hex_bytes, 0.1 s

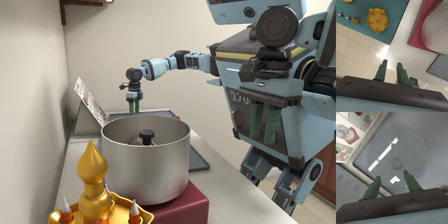R -179 381 1273, 0 100 -1, 27 2 96, 61. L 198 181 459, -1 100 0, -46 0 89, 27. Base. Camera 1261, 1 28 96, 100 -2 0

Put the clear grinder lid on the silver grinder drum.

8188418177F18047DE712800800800800800800C1D800800800
